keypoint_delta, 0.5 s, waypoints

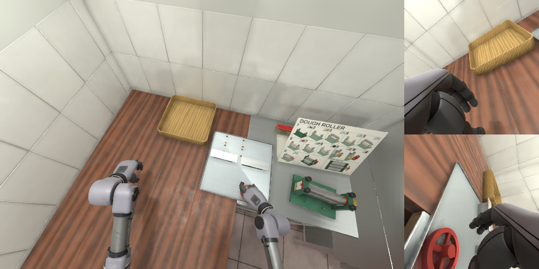R 256 874 108, 28 84 47, -81 -6 58, 92, tips 15 -6 125, 25 101 126, 5 100 125, -11 40 66, -27 38 60. L -291 721 166, 0 100 0, 0 0 -100, 33, tips 15 -23 124, 23 -71 126, 5 -71 126, -11 -40 66, -27 -37 59. Base. Head 0 63. Camera 939, 0 89 45, 100 0 0

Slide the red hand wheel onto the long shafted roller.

R499545500t500500500i500499500m500500500r500500500l500500500 L500500500500500495500500504t500500500i500499500m500500499r500499499l500500500 B500500500
